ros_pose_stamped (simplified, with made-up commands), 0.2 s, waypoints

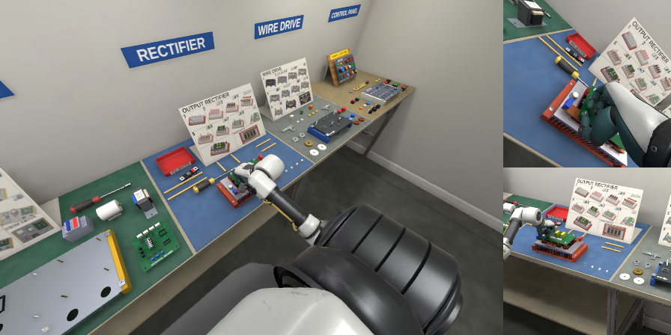R 426 -312 83, 8 1 -100, 99 10 8, 7, tips 18 31 106, 18 62 108, 6 43 73, -10 41 64, -21 39 58. Base. Head -39 48. Camera 51 -55 698, 52 -42 -75, -63 -77 0
pose: {position: {x: 0.4261, y: -0.3123, z: 0.0832}, orientation: {x: 0.670, y: 0.741, z: 0.030, w: 0.026}}
gripper: {position: 0.0066}
thumb: {thumb_x: 0.0180, thumb_y: 0.0310, thumb_z: 0.1064}
index: {index_x: 0.0181, index_y: 0.0625, index_z: 0.1075}
middle: {middle_x: 0.0064, middle_y: 0.0427, middle_z: 0.0725}
ring: {ring_x: -0.0096, ring_y: 0.0409, ring_z: 0.0640}
little: {little_x: -0.0211, little_y: 0.0390, little_z: 0.0584}
base: {forward: 0.0000, left: 0.0000, turn_left: 0.000}
head: {pan: -0.685, tilt: 0.838}

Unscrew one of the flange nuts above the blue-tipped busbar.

pose: {position: {x: 0.4243, y: -0.3126, z: 0.0821}, orientation: {x: 0.807, y: 0.590, z: 0.025, w: 0.036}}
thumb: {thumb_x: 0.0180, thumb_y: 0.0312, thumb_z: 0.1064}
index: {index_x: 0.0172, index_y: 0.0613, index_z: 0.1074}
middle: {middle_x: 0.0064, middle_y: 0.0437, middle_z: 0.0740}
ring: {ring_x: -0.0096, ring_y: 0.0409, ring_z: 0.0660}
little: {little_x: -0.0208, little_y: 0.0390, little_z: 0.0586}
head: {pan: -0.677, tilt: 0.838}
